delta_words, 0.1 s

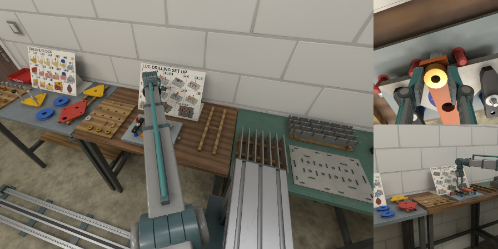R -179 685 758, 0 100 0, 86 0 -51, 31. Base. Camera 786, 0 72 70, 100 0 0

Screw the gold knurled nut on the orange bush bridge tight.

R right 1 tipnear 1 cw 35 close 10
